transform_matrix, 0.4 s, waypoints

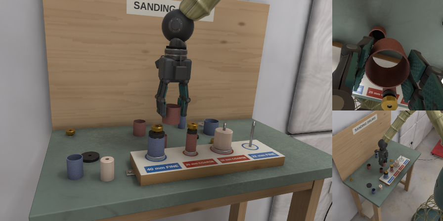R 682 -244 994, 1 1 -100, -40 -91 -1, 51. Camera 198 245 1180, 69 -67 -27, -68 -73 5
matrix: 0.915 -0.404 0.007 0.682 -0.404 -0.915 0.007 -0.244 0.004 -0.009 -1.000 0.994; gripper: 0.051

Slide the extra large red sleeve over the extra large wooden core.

matrix: 0.915 -0.404 0.001 0.573 -0.404 -0.915 0.001 -0.339 0.000 -0.001 -1.000 1.025; gripper: 0.048
